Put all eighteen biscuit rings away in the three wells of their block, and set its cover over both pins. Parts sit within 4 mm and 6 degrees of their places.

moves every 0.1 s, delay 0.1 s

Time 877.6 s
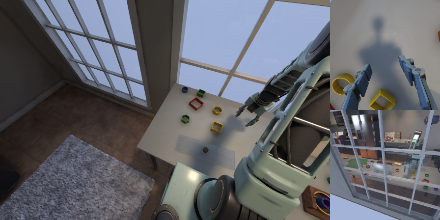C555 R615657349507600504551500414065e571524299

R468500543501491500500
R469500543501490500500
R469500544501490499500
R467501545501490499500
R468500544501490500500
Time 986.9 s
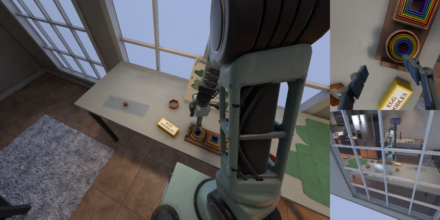C555 R540655344500600500514500401082e523517294

R475500546500487500500
R474501547501488500500
R474502546501488501500
R474503546501488501500
R477506544501488501500
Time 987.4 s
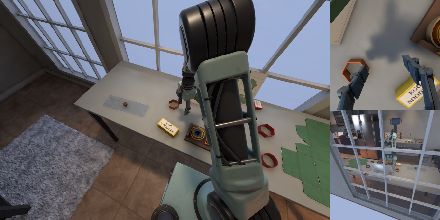C555 R525656369500600499537499407082e517529306

R479509539501488500500
R484512530501489500500
R488513520501490501500
R494510511501494501500
hold
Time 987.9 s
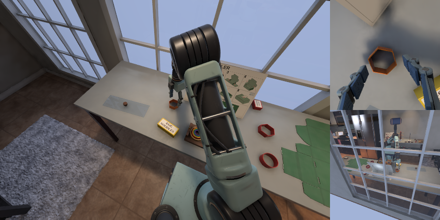C555 R516661385500600499555499417082e516540315

hold
hold
hold
R500505500
R500509499
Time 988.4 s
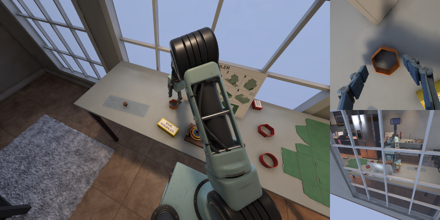C555 R516662386500600500556500417082e516541315

R500512499
R500511499
R500509499e496505502
R500506500
R500503500
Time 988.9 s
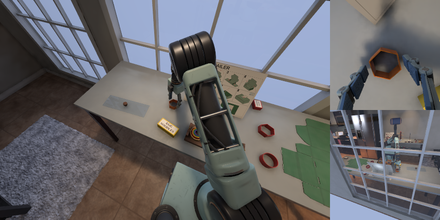C555 R516667385500600500556500417082e515543316

hold
hold
hold
R500500500500500500473
hold
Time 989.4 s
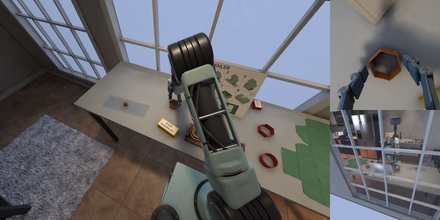C555 R516668385500600500556500417081e515544317

hold
hold
hold
hold
R500499500
R500490500500501500500
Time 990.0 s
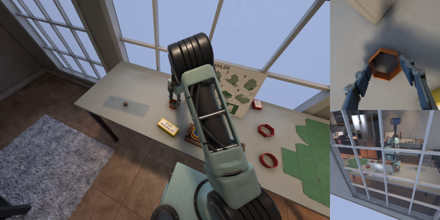C555 R516668385500600500556500417065e515543317

R502480498500503500500
R509471490500505500500
R518469481500506500500
R527475471500506500500
R534484465499506500500
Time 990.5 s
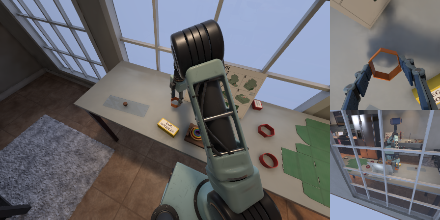C555 R521655380500600501549501413065e518531308

R537491463499506500500
R537495463499506499500
R537499462499506499500
R537500462499506499500
R537500462499506500500
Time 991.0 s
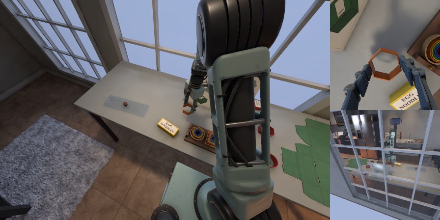C555 R542652359500600501539501408065e528519298

R538500461499506500500
R537500462500505500500
R538500462500505499500
R537499462499506499500
R536500462499506500500
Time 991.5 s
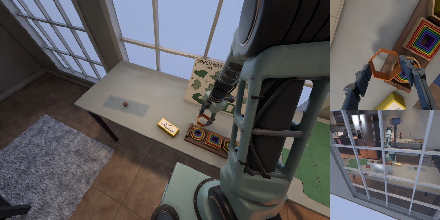C555 R562652339500600501529501404065e538512290

R537500462499506500500e516494489
R538500462499506500500
R537500462499506500500
R536500463500506499500
R533502466500506499500
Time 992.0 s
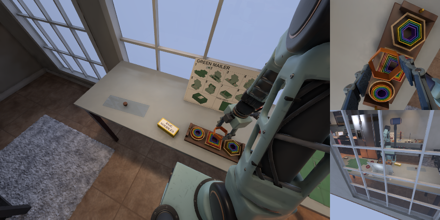C555 R583652318499600500518501402065e549508283

R529504471499506499500
R522506478499505499500
R514507486499504500500
R506505493
R502502498
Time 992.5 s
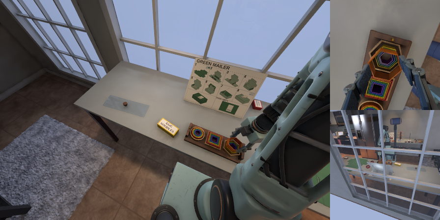C555 R595654305500600500509500400065e556509283

R500500500
hold
hold
R500502500
R500505500
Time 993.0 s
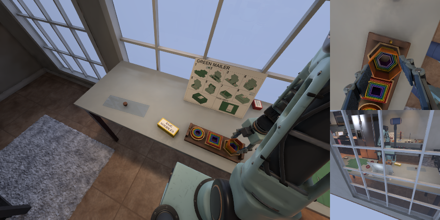C555 R595655305500600500509500400065e556509284

R500509500
R500512500
R500514500
R500515500
R500513500
